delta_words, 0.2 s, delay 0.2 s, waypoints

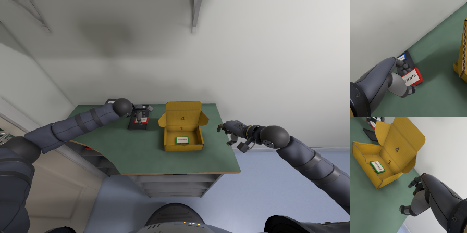R 240 491 321, -8 98 16, -45 -17 88, 40, tips 15 9 124, 15 84 125, 7 43 74, -10 40 66, -21 39 60. L -193 506 445, 0 100 1, 2 1 -100, 41, tips 15 -20 124, 24 -76 126, 6 -76 125, -10 -43 56, -22 -41 51. Base. Head -2 47. Camera 1462, 0 73 68, 100 0 0

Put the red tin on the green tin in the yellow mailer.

R right 0 open 1t500500500i500500500m500500500r500500500l500500499 L right 22 up 1 near 49 tipaway 0 close 14t501483497i499508499m500508498r500500500l501502502 B500500500
